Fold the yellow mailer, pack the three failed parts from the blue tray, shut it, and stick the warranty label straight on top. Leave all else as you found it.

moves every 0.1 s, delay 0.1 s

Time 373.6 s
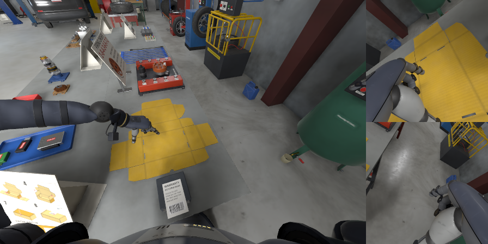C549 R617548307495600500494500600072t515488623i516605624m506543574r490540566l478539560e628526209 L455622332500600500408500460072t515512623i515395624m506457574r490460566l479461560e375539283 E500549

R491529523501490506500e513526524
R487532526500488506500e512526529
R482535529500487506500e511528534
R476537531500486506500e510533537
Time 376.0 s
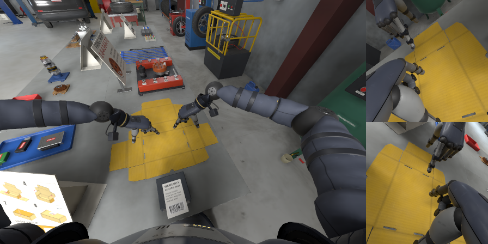C549 R502620345498600496400498495072t515488623i516606624m506543574r490540566l478539560e592567307 L455622332500600500408500460072t515512623i515395624m506457574r490460566l479461560e375539282 E500549

R488503496502495499500e489500505
R494502498501497500500e495500502
hold
hold
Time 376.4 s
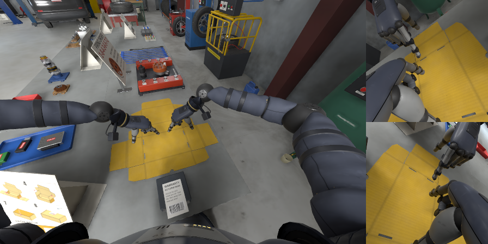C549 R496622344500600500401500487072t515488623i516606624m506543574r490540566l478539560e587567309 L455622332500600500408500460072t515512623i515395624m506457574r490460566l479461560e375539282 E500549

hold
hold
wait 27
R500503499t500501500i500499500 L500503500t500499500i500502501
R500517500t500509501i500491501 L500517500t500491502i500515502e500515503
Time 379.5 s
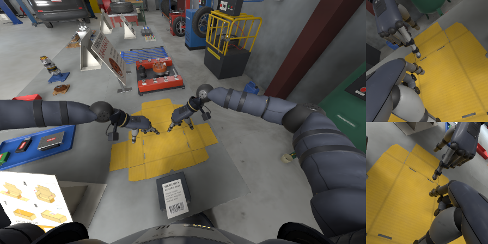C549 R496622344500600500401500487072t515488623i516606624m506543574r490540566l478539560e587567309 L455622332500600500408500460072t515512623i515395624m506457574r490460566l479461560e375539282 E500549

R500533500t500511501i500489501 L500533501500500499500t500489501i500516500e499525505
R500540500t500514500i499491501 L499540501t500486500e502529507
R500540500t500506500i500493500e498512497 L500540501t500487501i500508501m500500499r500500499l500500499e504524508
R500537499t500505499i500494499e494518497 L500537499t500499500i500500499m499500500r500499500l501500500e505522507
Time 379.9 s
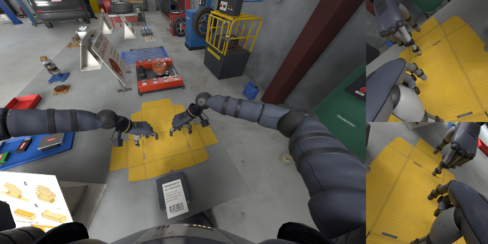C549 R496634344500600500401500487055t515499624i515595625m506543574r490540566l478539560e585573308 L455634332500600500408500460052t515501624i515411624m506457574r490460566l479461560e375548285 E500549

R500531500t500508501i500491501r500500499l501500499 L501531499t500499499i500499499m499500500e504523504
R501525499t500502499i500499499l501500500 L500525499t497500499m500500501r500500501e503518503
R500518500t499500499 L499518500t498499499i500499500m501500500e503511503
R500514500 L500514500t500500499
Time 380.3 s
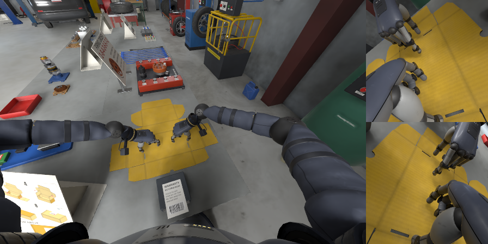C549 R496648343500600500401500487043t515507624i515587625m506543574r490540566l479539560e583580307 L455649332501600500408500460047t515496624i515411624m506457574r490459566l479461560e377557287 E500549

R502512500500501499500t500498500 L502512501t500500499
R514512501500504499500 L511513505500504500500t499498500
R525512502499507499500i500501500 L521513511500507500500i500499500
R534512503498509500500t502495501 L528513515499509500500t501495500
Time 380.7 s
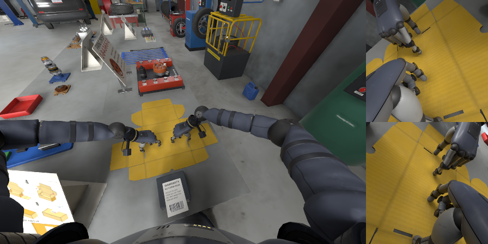C549 R497650345500600501401500489044t513508623i515590624m506543574r490540566l479539560e584582308 L457650335500600501408501462049t514500623i515416624m507457574r490460567l479461560e380559292 E500549

R538512503498509500500t502492501i500497501 L532513516499510500500t500492500i500490501
R537512502499509500500t502493500 L532513516499510500500t500491499i500490500
R535512501499509500500t502490500e527498485 L531513515499510500500t499491499i500488500
R535513501498510500500t503489499e525497485 L530513515499509500500t497491499i499485500
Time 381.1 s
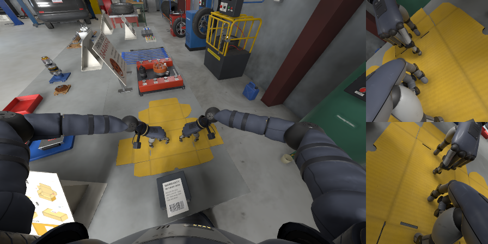C549 R510650346500600501400500502042t513510623i515591624m506543574r490540566l479539560e594580303 L469650341500600501403500475046t516499623i516419624m507457574r490460567l479461560e388563300 E500549

R535512502498510500500t502490500i500496500 L530513515499509500500t497492499i499484500
R536512502498509500500t503491500 L530513515500510500500i499485499
R533512502498508500500t504492500i500495500 L528513514500509500500t497495499i499486499
R522512501499506500500i500496500 L518513509499505500500i499489499
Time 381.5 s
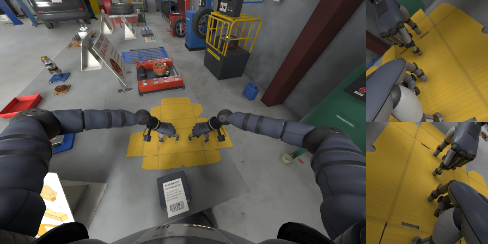C549 R523650346500600501401500516048t514504623i515591624m506543574r490540566l479539560e605578297 L481650347500600501401500488044t516493623i515411624m507457574r490460567l479461560e400567307 E500549

R512511501 L508510504t496496500i500505501
R506502500t503492499i500497500 L502502502t496496500i500509501
R504492500t501497498i500496495 L500492502t497497498i500513497
R496481502499498501500t500511493i502487484 L497485501500500498500t500495492i501519484
